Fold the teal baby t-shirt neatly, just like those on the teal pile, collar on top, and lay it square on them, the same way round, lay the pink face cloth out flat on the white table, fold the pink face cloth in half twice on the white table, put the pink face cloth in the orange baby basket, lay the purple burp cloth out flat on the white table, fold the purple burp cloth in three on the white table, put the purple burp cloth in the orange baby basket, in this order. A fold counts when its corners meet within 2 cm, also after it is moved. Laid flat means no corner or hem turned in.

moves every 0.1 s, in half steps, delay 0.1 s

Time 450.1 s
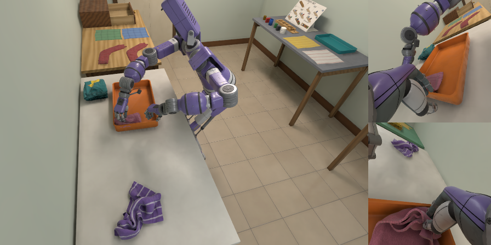C546 R426741488499600497467496406005t515535625i521555627m504555626r487549623e459686582 L473728479485598510582518446025t514473625i521433625m504433625r487432622e570669464

R504498519
R504496519
R503498521500502500500
R504498524
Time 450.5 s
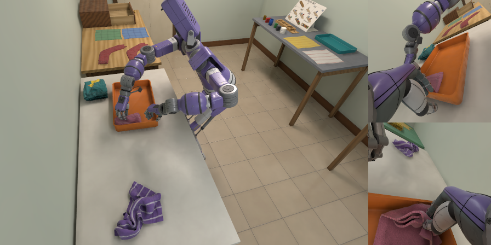C546 R426741492499600496467496406005t515535625i521555627m504555626r487549623e454685587 L473728479485598510582518446025t514473625i521433625m504433625r487432622e570669464

R505498522
R504496524e484504528
R504496524e486508529
R505498525e486506529
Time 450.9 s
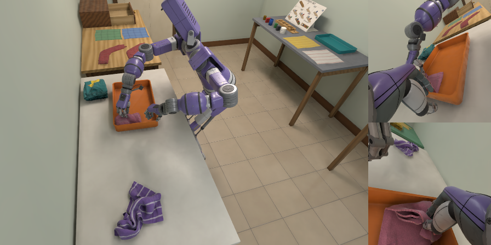C546 R427740497499600496467496406005t515535625i521555627m504555626r487549623e451685593 L473728479485598510582518446025t514473625i521433625m504433625r487432622e570669464

R505498525
R504498527500502500500
R506496528
R505496529
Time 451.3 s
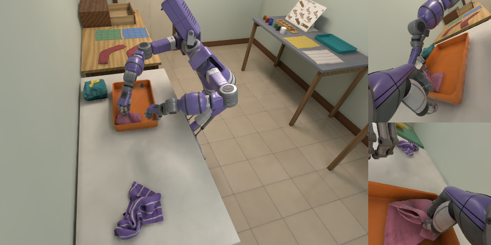C546 R428740502499600496466496406005t515535625i521555627m504555626r487549623e448685600 L473728479485598510582518446025t514473625i521433625m504433625r487432622e570669464

R505496529
R504498531
R506498530503502499500
R507498533
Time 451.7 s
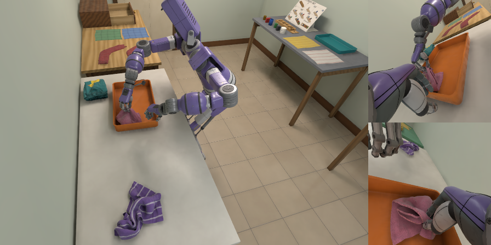C546 R429739508499600496466496406005t515535625i521555627m504555626r487549623e445685607 L473728479485598510582518446025t514473625i521433625m504433625r487432622e570669464

R507496533
R504498534
R506498535
R506498535500502500500e492492538
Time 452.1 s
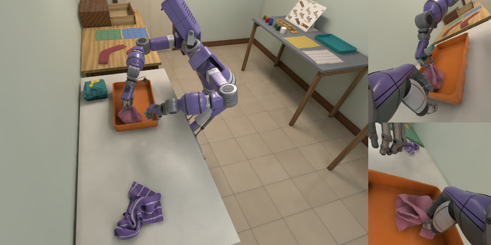C546 R430738516499600497465497406005t515535625i521555627m504555626r487550623e443684613 L473728479485598510582518446025t514473625i521433625m504433625r487432622e570669464

R506498535e493490536
R507498538
R507496540
R508496539
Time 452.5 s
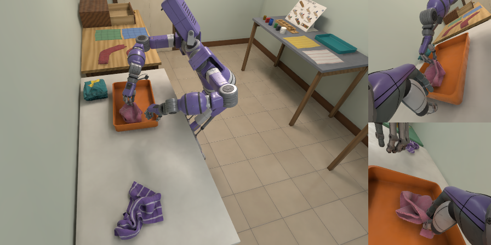C546 R432738523498600497464496407005t515535625i521555627m504555626r487550623e442683621 L473728479485598510582518446025t514473625i521433625m504433625r487432622e570669464

R508496539500502500500
R507498540
R506498542
R506498542
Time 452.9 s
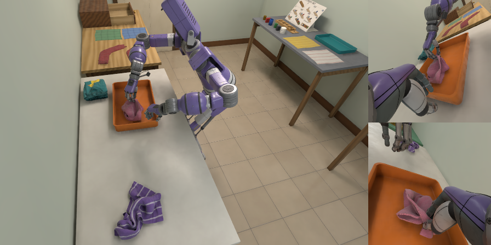C546 R433737532498600497463496407005t515535625i521555627m504555626r487550623e441683630 L473728479485598510582518446025t514473625i521433625m504433625r487432622e570669464

R508498543501502498500
R508498546e503492543
R508498546e504490541
R508496546
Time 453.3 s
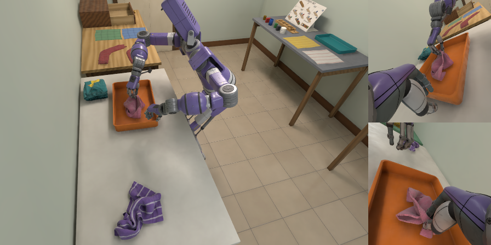C546 R435737541499600497462497407005t515535625i521555627m504555626r487550623e442682639 L473728479485598510582518446025t514473625i521433625m504433625r487432622e570669464

R508498546500502500500
R508498546
R509498549
R511496550
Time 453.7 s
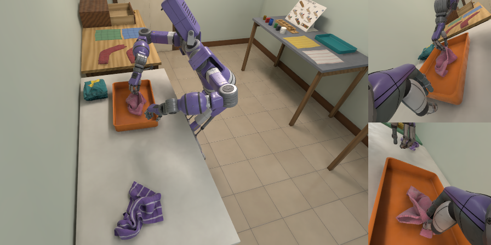C546 R437736551498600497462496408005t515535625i521555627m504555626r487550623e443682648 L473728479485598510582518446025t514473625i521433625m504433625r487432622e570669464

R509496551
R509498551501502498500
R509498551e519492548
R507498548e520492546
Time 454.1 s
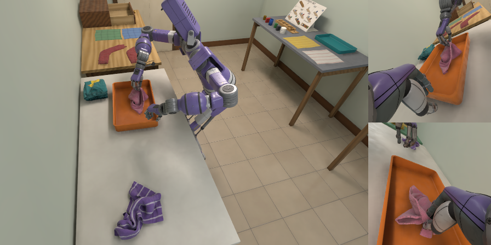C546 R439736561499600497461497408005t515535625i521555627m504555626r487550623e446681659 L473728479485598510582518446025t514473625i521433625m504433625r487432622e570669464

R506498542e519492541
R505500532
R505500522500502500500
R502498511
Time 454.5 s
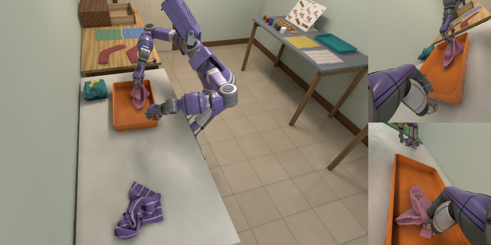C546 R440735569499600497461497408005t515535625i521555627m504555626r487550623e450680668 L473728479485598510582518446025t514473625i521433625m504433625r487432622e570669464

hold
hold
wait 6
R497494498 L496500499500502500500t501506500i500494500m500494500r500494500
R494488494499502502500 L491500499500506500500t501508500i500492500m500492500r500492500
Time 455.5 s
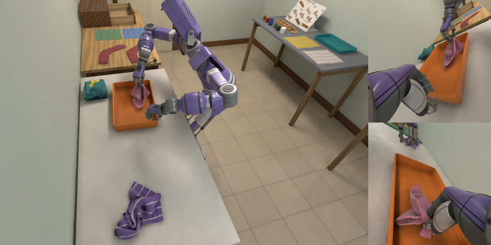C546 R440735570499600497460497408005t515535625i521555627m504555626r487550623e451680669 L473728479485598510582518446026t515473625i521433625m504433625r487432622e570669464

R489482491496504502500 L484500499498508499500t500507500
R487476487496504502500 L478498497498510499500
R482468484496504502500 L474498500499514497500
R480462482493506503500r500497499 L471498498498516496500
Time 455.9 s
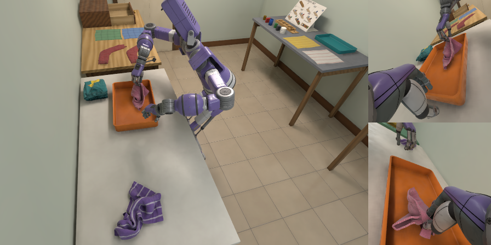C546 R438731568497600495458494409005t515535625i521555627m504555626r487550623e451679668 L470728479486599510578517440041t515481625i521425625m504425625r487424622e567673462

R479462484492506505500 L471500498497514498500
R480462487492506505500m500488494 L472500499497514498500
R480462490492508505500i498475489 L474500500498514499500
R481460492492508505500 L474500500498512499500
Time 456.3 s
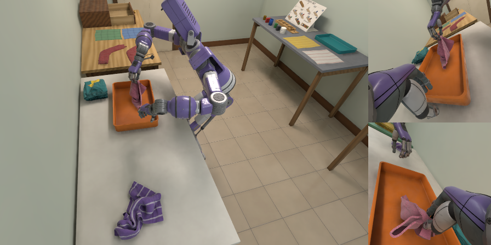C546 R433723564494599490454488412005t515535625i521555627m503555626r487549623e450677666 L464727479490599510571514432041t515481625i521425625m504425625r487424622e558680461

R483460494492508505500t505537482e501484503 L477500499497512498500
R482460495492508505500e501482498 L479500499497512498500
R482460495491508506500e502484504 L481500500498510499500
R482458495490508505500 L481500500498510499500
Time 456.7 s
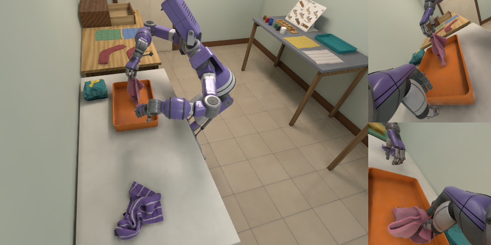C546 R429714563490598485450482415005t515535625i522555627m503555626r487549623e450674666 L459727478492599509566512425041t515481625i521425625m504425625r487424622e550685460

R483460496490508505500 L481504500498510499500
R482456495491508506500 L479500499498510499500
R483458496490508508500 L481502500498510499500
R483456496490510508500 L481500500498508499500
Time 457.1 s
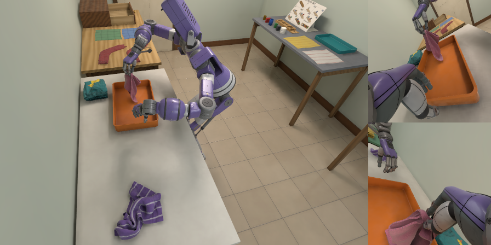C546 R425706562485597479446474420005t514536625i522555627m503555626r487549623e450672667 L455728478493599509560511421041t515481625i521425625m504425625r487424622e544689461

R485458497490510508500 L483502501497508498500
R486458496490508508500 L483502501497508498500
R486458496490508508500 L483502501498508499500
R485456497490510508500i497474488 L484502499498508499500
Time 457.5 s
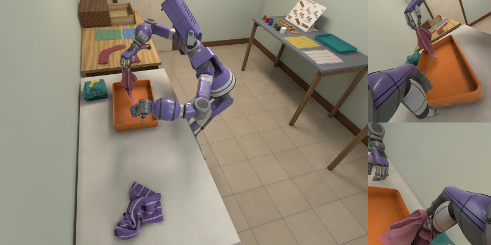C546 R422697561478594473443466426004t514536625i522556627m502556626r487549623e450670667 L452728478495600508555509417041t515481625i521425625m504425625r487424622e537691462

R486454496490510508500e499484497 L484502499498508499500
R488456497490508508500e501484498 L484502499498508499500
R489456498490508508500e501488496 L484502499498508499500
R489458498490510508500e499492497 L486502500498508499500
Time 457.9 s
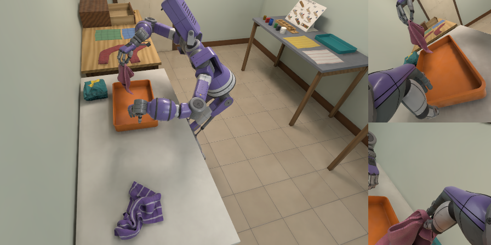C546 R419687560472591468440458432004t514536624i521556627m502556627r487549623e450667667 L448728478496600507550508414041t515481625i521425625m504425625r487424622e531692463

R491456496490510508500e499488494 L484502499498508499500
R492458497492508509500 L484500499497508498500
R491456499492508509500 L483502501497508501500
R491456499492508509500 L484502499497508501500
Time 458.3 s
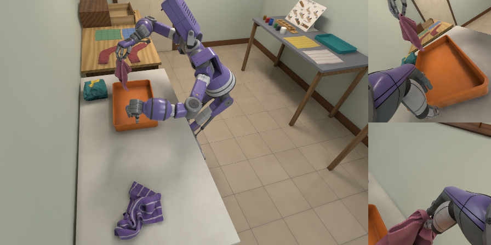C546 R417678559464587465439450439004t513537624i521556627m502556627r487550623e450665666 L445729478498600506545506411041t515481625i521425625m504425625r487424622e526693464

R491456499492508509500 L484502499498508499500
R492456502492508509500 L484502499497508498500
R491458503492508509500 L484502499498508499500
R492456502492508509500 L486502500498508499500
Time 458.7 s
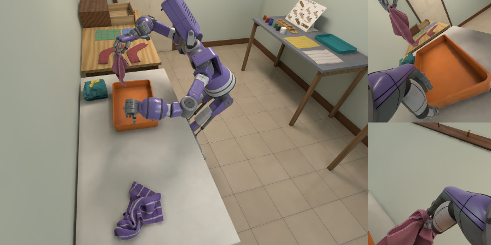C546 R414669559457582462439443445004t513537624i521556627m502556627r486550623e450663665 L442729478498600504540504408041t515481625i521425625m504425625r487424622e520693466

R492456502493508507500e502480494 L487504498498506499500
R492454502495508508500 L484502499497506501500
R492456505493508510500 L484502499497508501500
R492456505493508510500 L486504500497508498500
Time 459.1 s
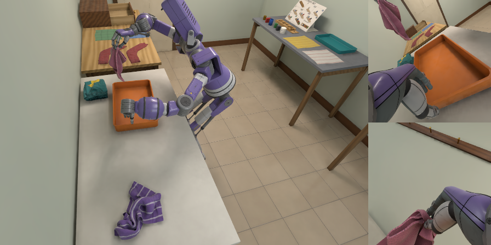C546 R413659560450578461439437452004t513537624i521556627m502557627r486550623e450660664 L439730478499600503535503407041t515481625i521425625m504425625r487424622e515692468

R492456505492508509500 L485504497497506498500
R492456505493508507500 L485502497497506501500
R494454506493508510500 L486502500497508501500
R494454506493508510500e503482495 L486502500498506499500
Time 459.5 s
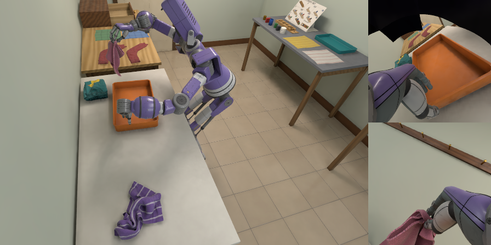C546 R411650561444573461441431458004t513537624i521556627m502557627r486550623e450657662 L436731477500600501530501405041t515481625i521425625m504425625r487424622e510692471

R497460505495508508500e503482495 L488502500498506499500
R497466505496506507500e503484495 L491502499
R498472503497506505500 L491502499497504501500
R498480503497504505500 L494502498
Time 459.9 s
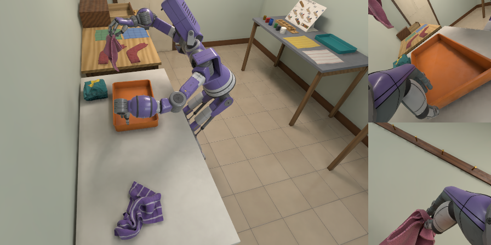C546 R410642562438568461443427464004t513537624i521556627m502557627r486550623e451654661 L433731477500600500527500404041t515481625i521425625m504425625r487424622e505691473

L497502498500502500500
hold
R500500500
hold
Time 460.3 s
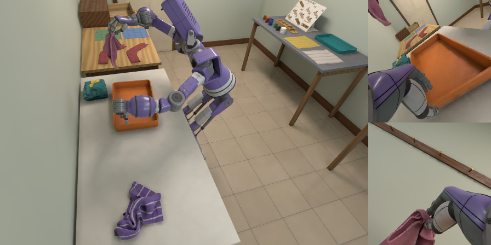C546 R409640562436567461443425465004t513537624i521556627m502557627r486550623e451653661 L433731477500600500525500403041t515481625i521425625m504425625r487424622e504691474

hold
hold
L502504501
L502510501502500501500
L500516500504500501500
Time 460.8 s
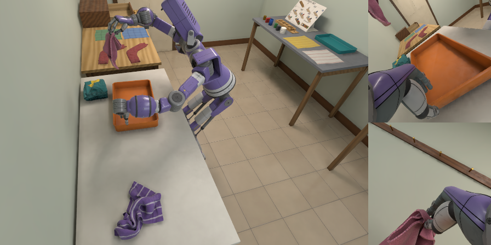C546 R409640562436567461443425465004t513537624i521556627m502557627r486550623e451653661 L433731477500600500525500403041t515481625i521425625m504425625r487424622e504691474

L500522500504500501500
L501526503506500502500
L501530503506500502500
L502532501506500502500
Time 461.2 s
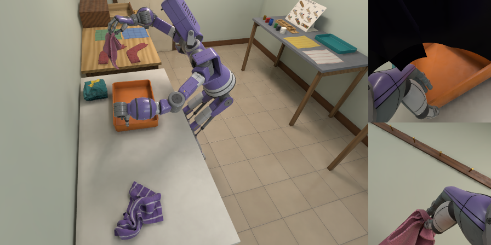C546 R409640562436567461443425465004t513537624i521556627m502557627r486550623e451653661 L433736477499600503525503403041t515481625i521425625m504425625r487424622e504693475

L500532500506500502500
L502528501506498502500
L502524501
L502518501503500502500
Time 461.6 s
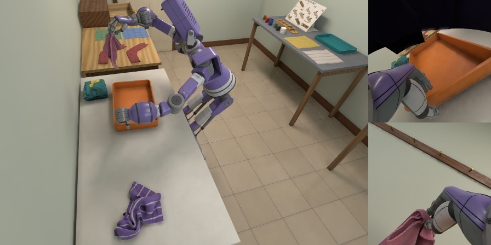C546 R409640562436567461443425465004t513537624i521556627m502557627r486550623e451653661 L433742478498600508526508404041t515481625i521425625m504425625r487424622e504696476

L500514500
hold
hold
hold
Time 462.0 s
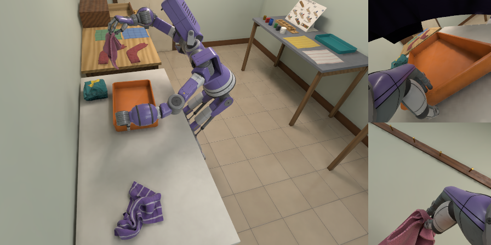C546 R409640562436567461443425465004t513537624i521556627m502557627r486550623e451653661 L433745478497600510526510404041t515481625i521425625m504425625r487424622e504698476

Lt500493500i500505500m500505500r500505500
hold
Li500505500m500505500r500505500
Lt500495500i500505500m500505500r500505500
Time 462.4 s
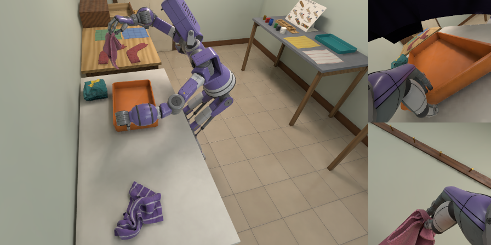C546 R409640562436567461443425465004t513537624i521556627m502557627r486550623e451653661 L433745478497600509526510404033t515477625i521429625m504429625r487428622e504698476

Lt500495500i500505500m500505500r500505500
Lt500495500i500505500m500505500r500505500
Lt500495500i500505500m500505500r500505500
Lt500495500i500505500m500505500r500505500
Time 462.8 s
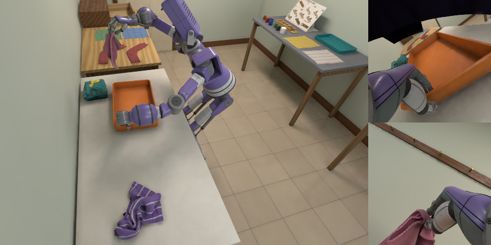C546 R409640562436567461443425465004t513537624i521556627m502557627r486550623e451653661 L433745478497600509526510404021t515471625i521435625m504434625r487434622e504698476

Lt500495500i500505500m500505500r500505500
Lt500495500i500505500m500505500r500505500
Lt500495500i500506500m500506500r500506500
Lt500495500i500501500m500500499r501500500
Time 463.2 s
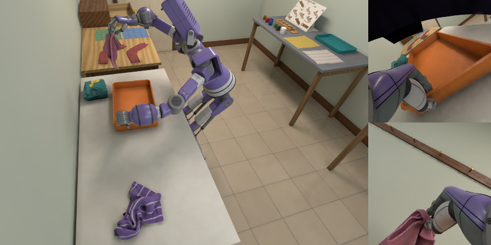C546 R409640562436567461443425465004t513537624i521556627m502557627r486550623e451653661 L433745478497600509526510404010t515465625i521440626m504440626r487439622e504698476

Lt500495499m500499499
Lt500498499i500503499m500502499r500502499
Lt500495498i500506499m500504500r500502499
Lt501490496i500509497m500506499
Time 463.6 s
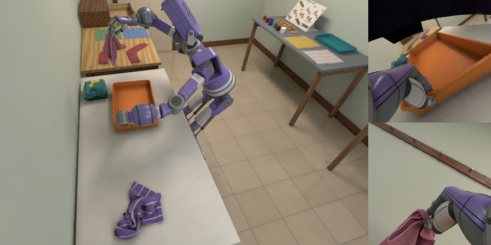C546 R409640562436567461443425465004t513537624i521556627m502557627r486550623e451653661 L433745478497600509526510404003t515459624i521442626m504441625r488440622e504698476

Lt502484494i499511496m501506498r500502499
hold
Li499509497
hold
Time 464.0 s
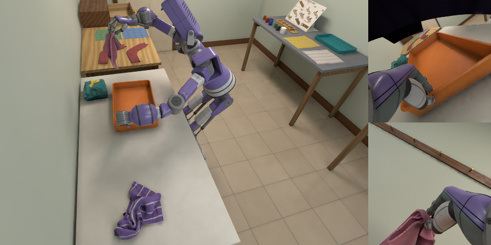C546 R409640562436567461443425465004t513537624i521556627m502557627r486550623e451653661 L433745478497600509526510404000t515459624i521445625m504444625r487442621e504698476

hold
hold
hold
hold
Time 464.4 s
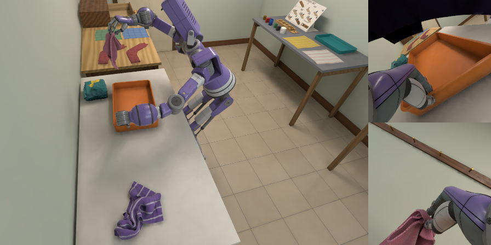C546 R409640562436567461443425465004t513537624i521556627m502557627r486550623e451653661 L433745478497600509526510404000t515458624i521445625m505444625r487442621e504698476

L499500504
L501500510
L503500514
L506500520
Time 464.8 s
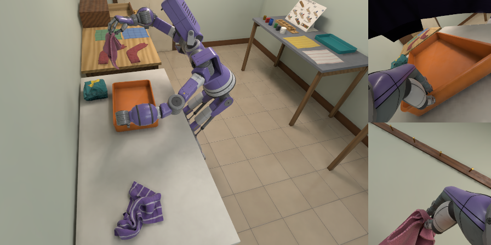C546 R409640562436567461443425465004t513537624i521556627m502557627r486550623e451653661 L433745478497600509526510404000t515459624i521445625m505444625r487442621e504698476

L505500525
L506500528e517504489
L508500529e517502489
L508500529
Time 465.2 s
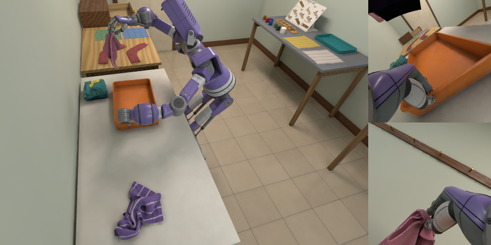C546 R409640562436567461443425465004t513537624i521556627m502557627r486550623e451653661 L434745483497600509526510404000t515459624i521445625m505444625r487443621e507699474

L505500529
L505500529
L506500528
L506500528
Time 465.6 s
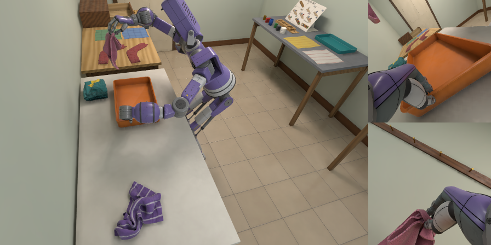C546 R409640562436567461443425465004t513537624i521556627m502557627r486550623e451653661 L435745489497600509526510404000t515459624i521445625m505444625r487443621e511700473

L505500529
L505500529
L503500528
L503500528
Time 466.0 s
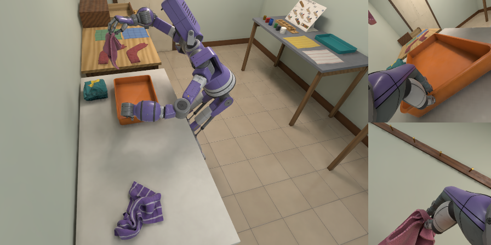C546 R409640562436567461443425465004t513537624i521556627m502557627r486550623e451653661 L436745495497600509526510404000t516459624i521445625m505444625r487443621e513702472

L503500528
L503500528
L505500529
L505500529
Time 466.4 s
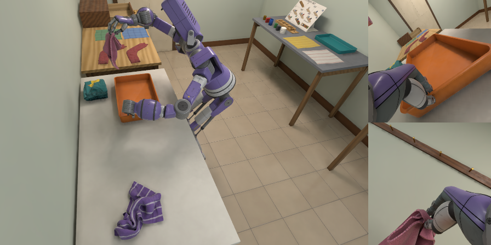C546 R409640562436567461443425465004t513537624i521556627m502557627r486550623e451653661 L437745500497600509526510404000t516459624i521445626m505444625r487443621e514703472

L503500528
L503500528
L503500528
L503500528e501498498
